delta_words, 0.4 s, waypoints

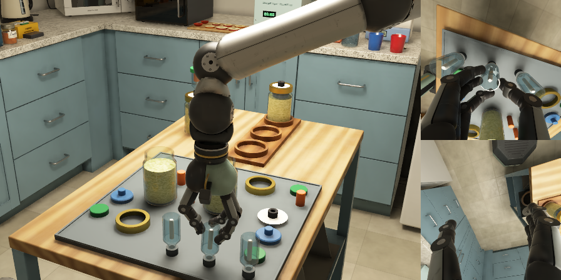R 544 282 1738, 0 100 0, -60 0 -80, 126, tips 0 -75 145, 23 74 147, 0 74 147, -23 74 147. L 7 528 792, 1 100 0, -98 1 20, 25, tips 0 20 144, 23 -18 147, 0 -22 147, -23 2 142. Base. Camera 615, 0 40 92, 100 -1 0

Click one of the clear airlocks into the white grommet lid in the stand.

R right 0 tipaway 0 L left 2 up 41 away 7 close 15t500481492i500515495m500515495r500502500 B500500500
